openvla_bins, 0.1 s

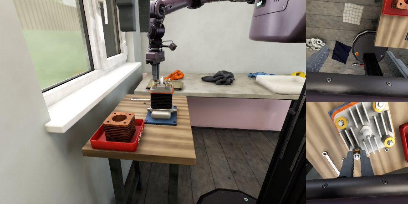R 14 -120 763, 2 92 40, -45 37 -82, 12. L -25 -130 261, 2 92 40, 14 -39 91, 110. Base. Camera 383, -2 -92 -40

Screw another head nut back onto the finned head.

128 128 128 128 128 128 63 128 128 128 128 128 128 255 128 128 128
